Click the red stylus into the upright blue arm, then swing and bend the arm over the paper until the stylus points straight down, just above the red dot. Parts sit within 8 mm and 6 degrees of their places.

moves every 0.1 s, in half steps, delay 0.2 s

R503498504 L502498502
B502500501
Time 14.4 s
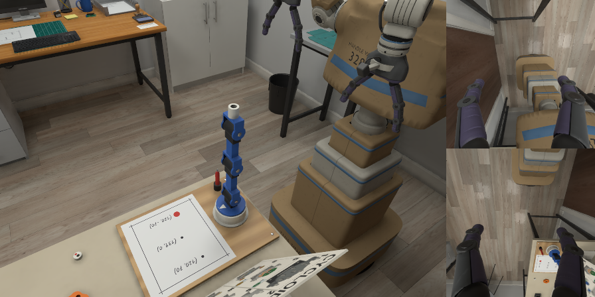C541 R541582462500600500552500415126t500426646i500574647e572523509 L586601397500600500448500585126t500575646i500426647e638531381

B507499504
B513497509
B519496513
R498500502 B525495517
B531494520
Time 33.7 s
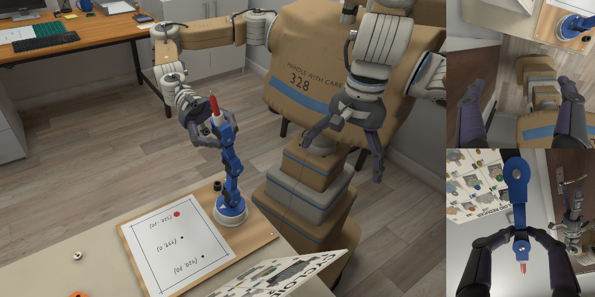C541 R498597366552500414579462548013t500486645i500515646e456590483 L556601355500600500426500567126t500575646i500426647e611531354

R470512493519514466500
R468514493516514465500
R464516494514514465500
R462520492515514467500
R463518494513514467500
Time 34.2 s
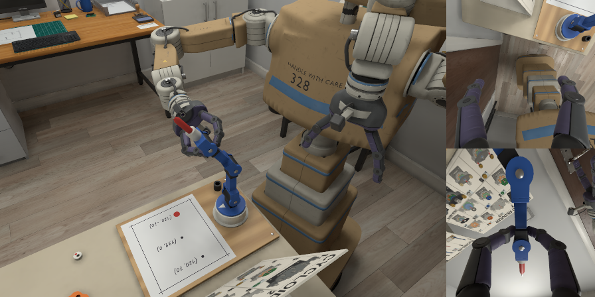C541 R491601363543500410568434532013t500486645i500515646e456594483 L556601355500600500426500567126t500575646i500426647e611531354

R465518498513514467500e502512500
R469520499513512467500
R474524500510512466500
R478526502510510466500
R483526505510510466500
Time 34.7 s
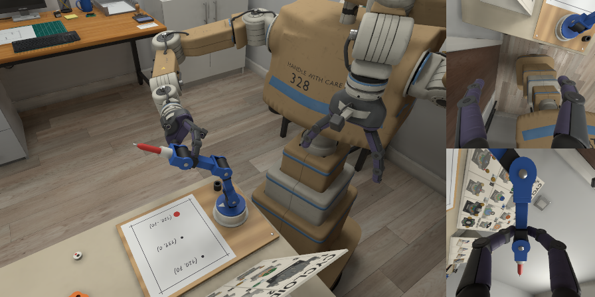C541 R481607361532500405547413516013t500486645i500515646e457598484 L556601355500600500426500567126t500575646i500426647e611531354

R483528505510510466500
R481528507510510464500
R479524508508512464500
R483526509507512466500
R489528510506510464500
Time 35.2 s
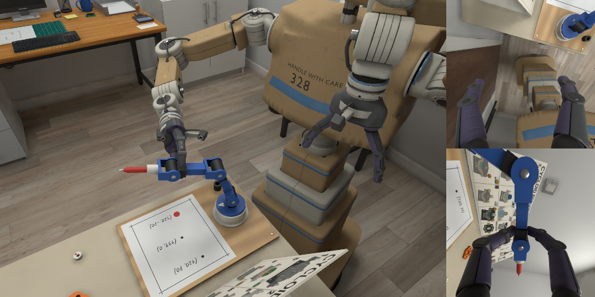C541 R475615362523500403517402504013t500486645i500515646e458604486 L556601355500600500426500567126t500575646i500426647e611531354

R496528511506510464500
R500530512506510463500
R504528512504508465500e507520507
R506526513504508465500
R508524513504510465500
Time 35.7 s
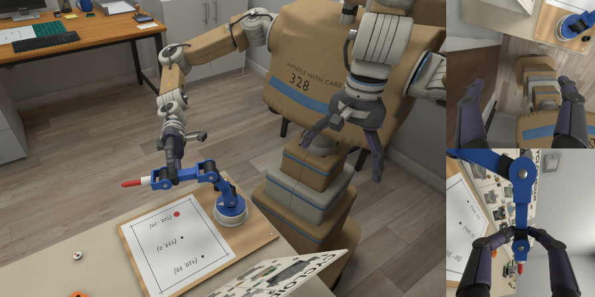C541 R471623365512500401484401498013t500486645i500515646e460611490 L556601355500600500426500567126t500575646i500426647e611531354

R510520512502510465500
R514520510503508467500
R512514508500506476500
R509508505499504484500
hold
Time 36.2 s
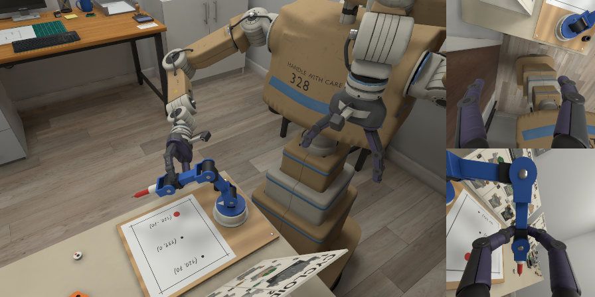C541 R472630368504500400454411498013t500486645i500515646e462617492 L556601355500600500426500567126t500575646i500426647e611531354

R502498502
R502496502500500500500
hold
Rt500524488i500466480
Rt500508497i500487495
Rt500499500i500501500
Rt500497500i500503500
Rt500496500i500505500
R502498500t500492500i500508500
